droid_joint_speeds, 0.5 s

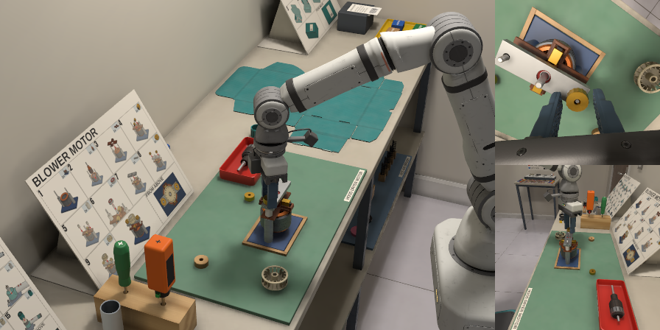R joints -9 18 99 0 62 167, 560 83 141, 0 0 -100, -37 93 0, 36. Torso joints 344. Camera 421 1345 1067, 12 -82 -55, -99 -14 0

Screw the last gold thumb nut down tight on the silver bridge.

[0.05, -0.03, -0.12, -0.02, 0.14, -0.98, 0.68, 0.000]
